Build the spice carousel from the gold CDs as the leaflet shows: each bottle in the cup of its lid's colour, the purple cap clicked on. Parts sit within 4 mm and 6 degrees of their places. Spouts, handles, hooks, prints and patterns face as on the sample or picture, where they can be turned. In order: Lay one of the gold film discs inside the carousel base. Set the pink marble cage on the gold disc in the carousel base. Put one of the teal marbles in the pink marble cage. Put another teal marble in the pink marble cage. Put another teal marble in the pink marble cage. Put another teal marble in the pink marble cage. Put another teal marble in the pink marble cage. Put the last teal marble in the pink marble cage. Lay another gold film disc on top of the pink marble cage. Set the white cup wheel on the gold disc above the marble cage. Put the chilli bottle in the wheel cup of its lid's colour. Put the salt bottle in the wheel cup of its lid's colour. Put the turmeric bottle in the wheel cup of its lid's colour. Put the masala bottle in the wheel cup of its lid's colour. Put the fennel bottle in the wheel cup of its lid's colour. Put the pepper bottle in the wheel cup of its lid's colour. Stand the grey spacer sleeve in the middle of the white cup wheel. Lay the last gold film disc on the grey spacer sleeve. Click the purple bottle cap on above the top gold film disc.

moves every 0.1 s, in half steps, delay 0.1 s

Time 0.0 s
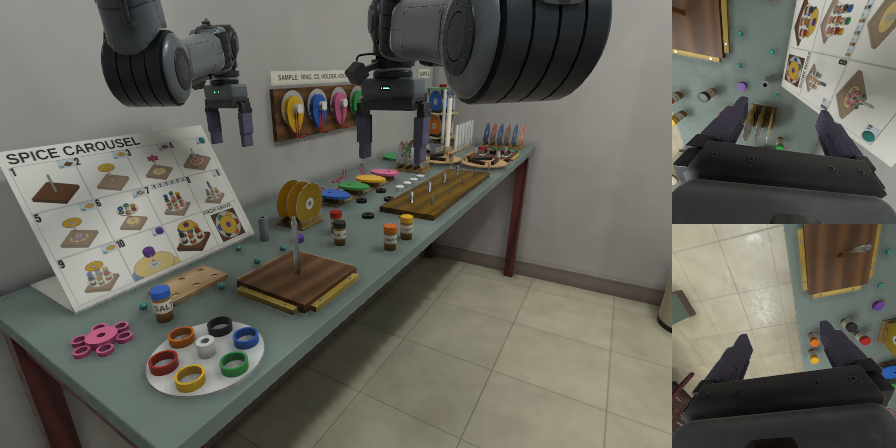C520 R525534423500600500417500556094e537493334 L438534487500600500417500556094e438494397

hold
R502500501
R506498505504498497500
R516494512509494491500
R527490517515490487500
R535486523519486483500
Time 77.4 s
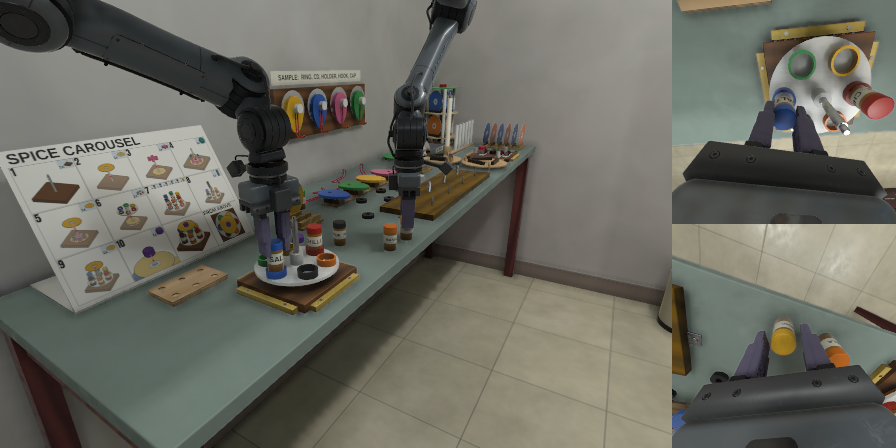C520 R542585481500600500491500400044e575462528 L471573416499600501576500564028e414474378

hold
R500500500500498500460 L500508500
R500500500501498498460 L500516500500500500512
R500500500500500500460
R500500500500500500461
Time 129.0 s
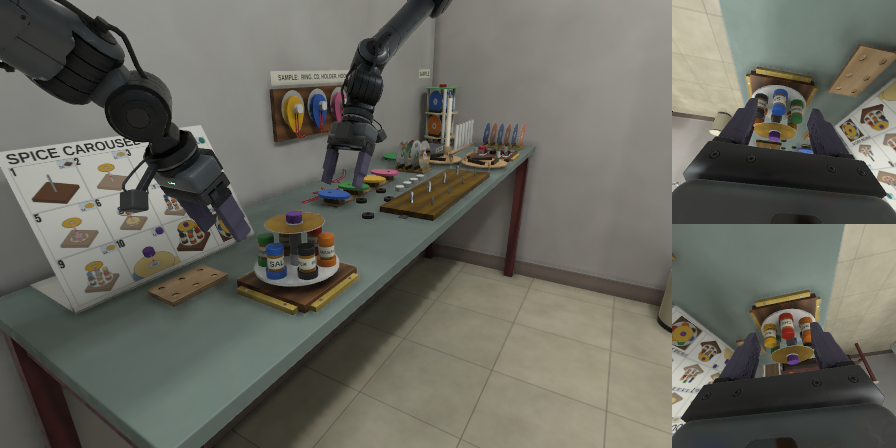C520 R502554461474589463582500443070e563451534 L457554396526589537418500557070e414458308

hold
hold
hold
hold
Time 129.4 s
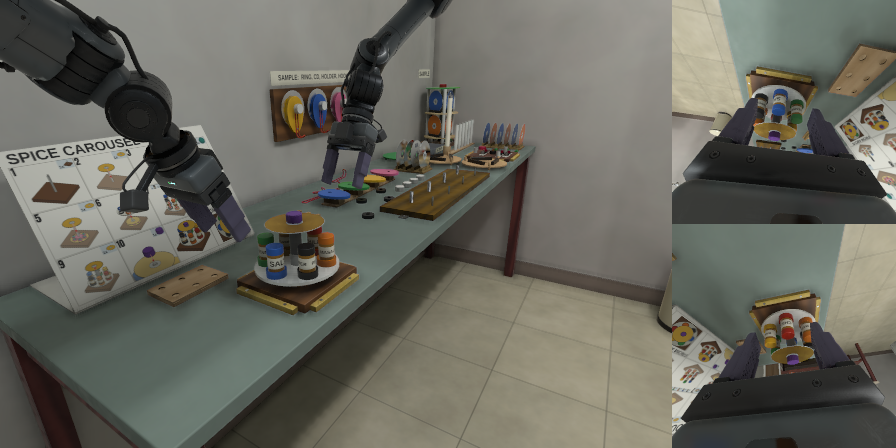C520 R502554461474589463582500443070e563451534 L457554396526589537418500557070e414458308

hold
hold
hold
hold
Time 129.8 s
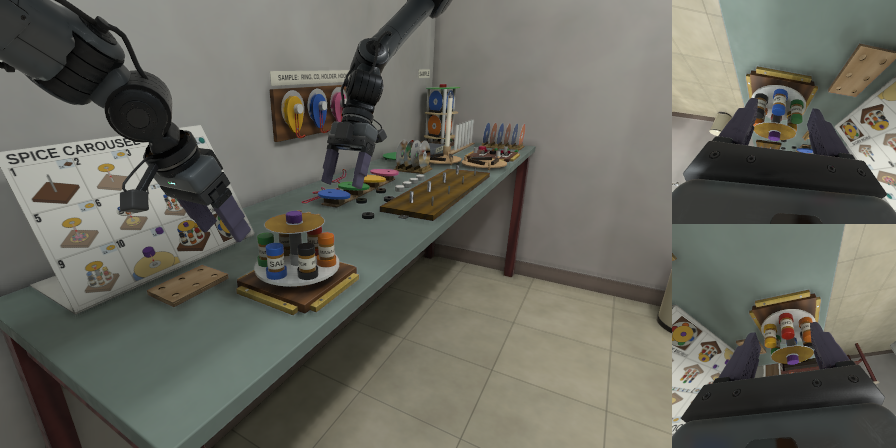C520 R502554461474589463582500443070e563451534 L457554396526589537418500557070e414458308

done
